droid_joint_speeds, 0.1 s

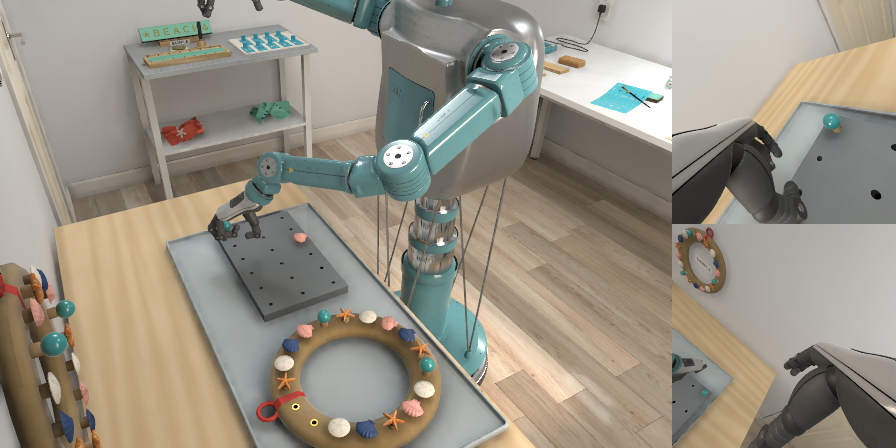R joints 114 33 -59 95 75 -111 55, 490 -170 535, 0 -1 -100, 100 0 0, 96, tips 15 -12 123, 21 106 124, 4 106 125. L joints 67 13 -81 68 37 -53 48, 596 28 69, 1 0 -100, -95 31 -1, 24, tips 16 -19 106, 16 -74 108, 6 -43 74. Torso joints 353. Base. Camera 838 1033 820, -37 -73 -57, -89 45 0

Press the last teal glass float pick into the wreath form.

[0.00, 0.00, 0.00, -0.01, 0.00, 0.00, -0.01, 0.00, 0.000, 0.000, 0.000, 0.000, 0.000, 0.000, 0.000, 0.000, 0.000, 0.07, -0.65, 0.00, -0.75, 0.28, 0.22, -0.57, 0.74, 0.000, 0.000, 0.000, 0.000, 0.000, 0.000, 0.000, 0.000, 0.000, -0.001, 0.000, 0.000, 0.00]
